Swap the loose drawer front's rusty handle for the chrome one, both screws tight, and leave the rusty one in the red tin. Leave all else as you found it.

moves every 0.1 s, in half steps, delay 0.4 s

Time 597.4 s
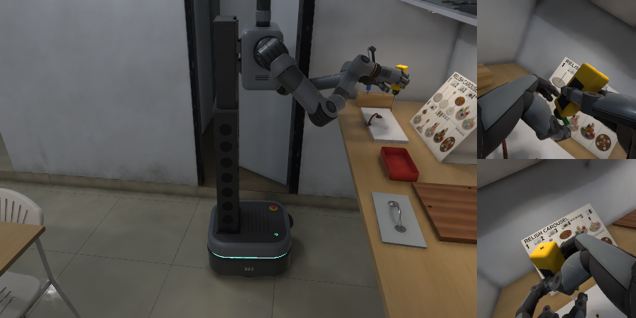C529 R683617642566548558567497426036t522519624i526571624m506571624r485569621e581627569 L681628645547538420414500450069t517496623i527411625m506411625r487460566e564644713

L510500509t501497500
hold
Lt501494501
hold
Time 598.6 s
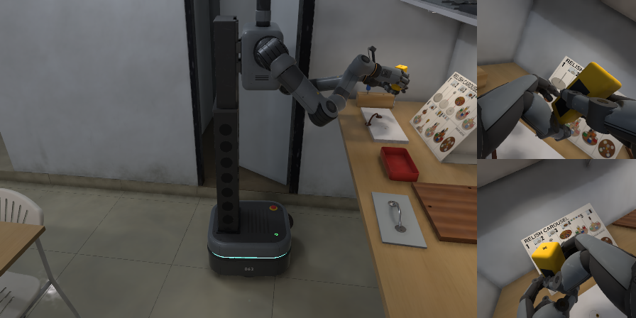C529 R683617642566549558567498426036t522519624i526571624m506571624r485569621e581627569 L687630645547538420414500449067t517494624i527411625m506411625r487460566e568642711

L464480541502502499500t499503500
L462478567509506495500
L468486582517510488500
Rt500529491 L486506573527516482500
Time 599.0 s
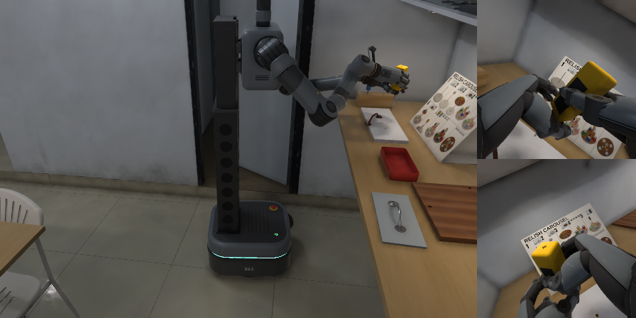C529 R683617642565549558567498426036t523519624i526572625m506571624r485569621e581627569 L685629645547537420414500449065t518492624i527411625m506411625r487460566e567643711

L505524556536522476500
L513534547540524475500
R500498500 L514536544542524474500
R498498513 L513538542541522472500
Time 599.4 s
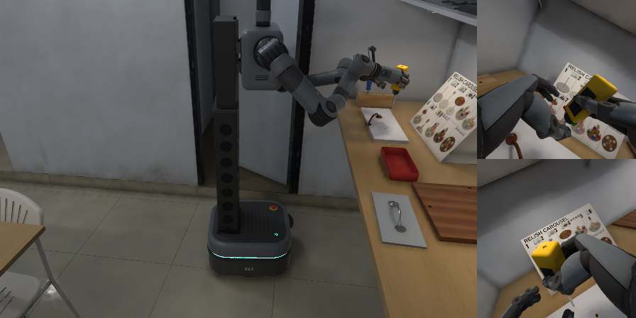C529 R683617642565549558567498426036t523519624i526572625m506571624r485569621e581627569 L677626657546541421412507453068t517495624i527411625m506411625r487460566e561642725

R498500530500504500500 L512536545541522472500
R497504556500508500500 L512536545542524474500
R498506582500510500500e527494569 L512538545540524475500
R499508598500512500500e530486583 L513538547540524475500
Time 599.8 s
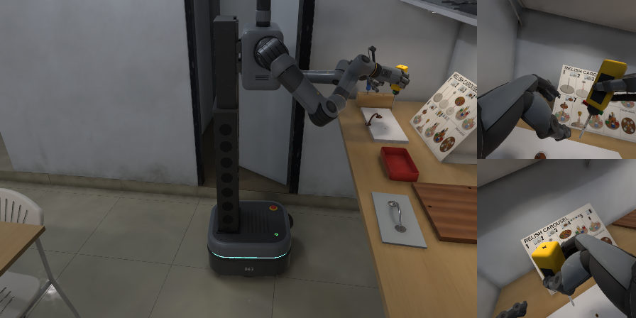C529 R683617642565549558567498426036t522519624i526572625m506571624r485569621e581627570 L680634670542557429410538478068t517495624i527411625m506411625r487460566e561631744

R499510598500512500500e524484589 L512538545540524475500
R497526575500508500500e511492571 L511536543540522475500
R496542548500506500500e499500543 L508538540540522475500
R497542520 L507538531533518480500
